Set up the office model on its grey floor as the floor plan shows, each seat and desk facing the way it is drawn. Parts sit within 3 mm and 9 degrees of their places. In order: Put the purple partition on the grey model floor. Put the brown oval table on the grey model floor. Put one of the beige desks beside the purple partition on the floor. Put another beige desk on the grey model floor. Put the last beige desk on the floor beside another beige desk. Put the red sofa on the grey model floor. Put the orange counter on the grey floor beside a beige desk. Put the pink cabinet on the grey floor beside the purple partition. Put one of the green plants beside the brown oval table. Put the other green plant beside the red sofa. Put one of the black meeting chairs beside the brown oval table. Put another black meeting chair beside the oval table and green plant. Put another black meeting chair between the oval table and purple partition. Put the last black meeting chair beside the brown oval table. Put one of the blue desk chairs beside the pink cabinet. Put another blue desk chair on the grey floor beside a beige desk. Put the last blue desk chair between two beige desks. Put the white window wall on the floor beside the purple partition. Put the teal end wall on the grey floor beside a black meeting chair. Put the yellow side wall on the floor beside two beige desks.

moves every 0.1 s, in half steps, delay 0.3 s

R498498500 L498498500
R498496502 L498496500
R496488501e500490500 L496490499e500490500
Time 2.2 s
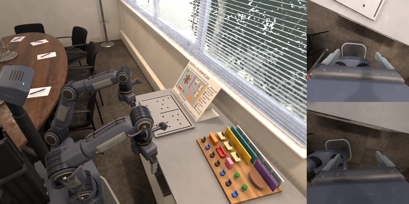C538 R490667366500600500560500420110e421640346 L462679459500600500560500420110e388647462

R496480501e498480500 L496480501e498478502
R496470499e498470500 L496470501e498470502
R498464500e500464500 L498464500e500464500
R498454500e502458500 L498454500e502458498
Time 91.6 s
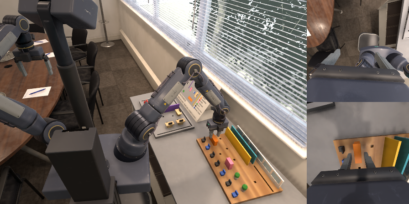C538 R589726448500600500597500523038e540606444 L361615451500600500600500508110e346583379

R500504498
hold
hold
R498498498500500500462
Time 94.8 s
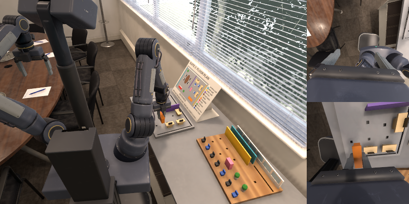C538 R505716482501600500595499532023e490587455 L361615451500600500600500508110e346583379

R502510498
hold
hold
hold
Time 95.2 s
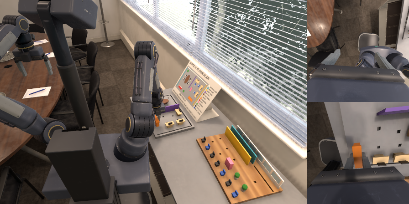C538 R501725483501600500595499532023e490592461 L361615451500600500600500508110e346583379

hold
hold
R502498498
hold
hold
R500500498
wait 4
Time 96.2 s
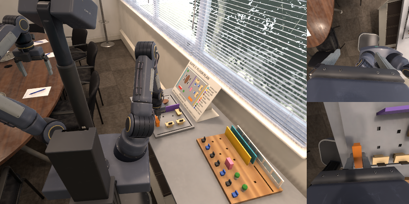C538 R502725483501600500595499532023e491592461 L361615451500600500600500508110e346583379

hold
R502504498
R502508498
R500510498
R500512498
R500516498
R500516498
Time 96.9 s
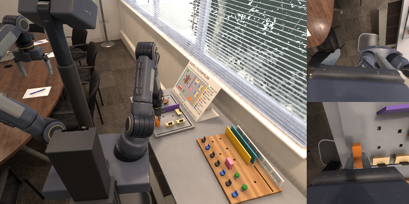C538 R502727483501600500595499532023e491593462 L361615451500600500600500508110e346583379

R500510498
hold
hold
R500500498500500500511
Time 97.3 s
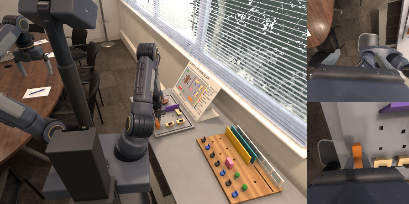C538 R502730483501600500595499532023e492596465 L361615451500600500600500508110e346583379

hold
hold
hold
hold
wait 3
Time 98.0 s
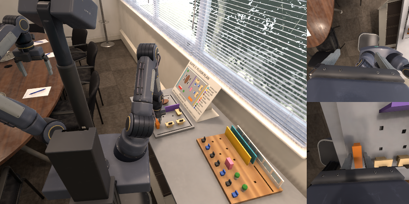C538 R502730483501600500595499532034e492596465 L361615451500600500600500508110e346583379

R500480500
R502460498
R509434491e483454447
R523422481
R553442455
R584476429500502500500
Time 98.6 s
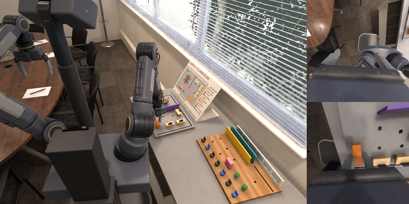C538 R502724483501600500595499532034e490590458 L361615451500600500600500508110e346583379

R600494417
R602500417500502500500
R600500417500504500500
R600500417
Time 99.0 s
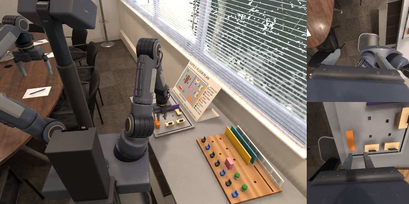C538 R516714472500600500595500532034e501583445 L361615451500600500600500508110e346583379

R598498418498504498500
R600498419498504498500
R600500417500504500500
R600500417500504500500
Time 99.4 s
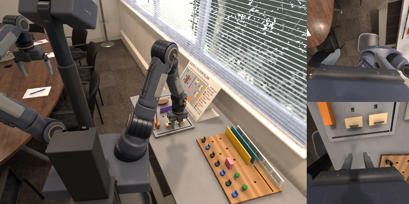C538 R537714454500600501596500530034e515583435 L361615451500600500600500508110e346583379

R598500418e542520488
R600500417500504500500
R598500418
R600500417498504500500
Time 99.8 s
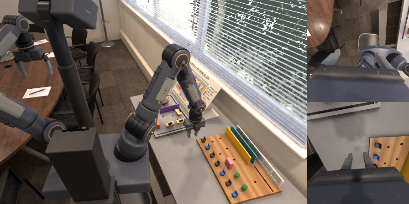C538 R559714437500600500596500527034e525587429 L361615451500600500600500508110e346583379

R596498420
R594500420500502498500
R587504427
R573510437
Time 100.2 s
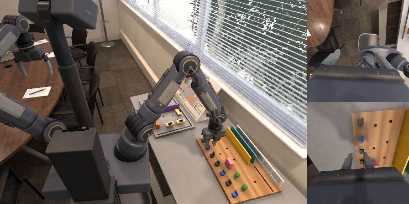C538 R579714421499600500597501524034e534592428 L361615450500600500600500508110e346583379

R543520465
R516526486
R503516496
R498504500
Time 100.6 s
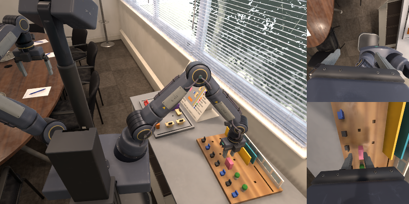C538 R599716404500600500597500524034e547603423 L361615450500600500600500508110e346583379

hold
hold
hold
hold
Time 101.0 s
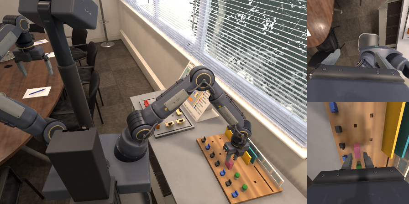C538 R600719404500600500597500524034e548605423 L361615450500600500600500508110e346583379

R498498502
R496498501
hold
hold
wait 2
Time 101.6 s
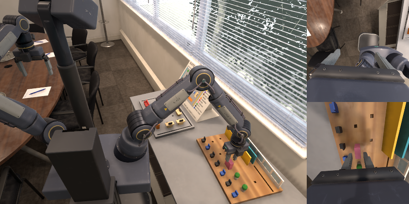C538 R599719404500600500597500524034e548605423 L361615450500600500600500508110e346583379

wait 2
R500510500
R500522500
R500532498
R498536498
R498530500
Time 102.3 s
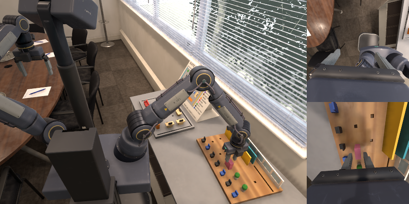C538 R599721404500600500597500524034e548605423 L361615450500600500600500508110e346583379

R498518500
R498508500
hold
hold
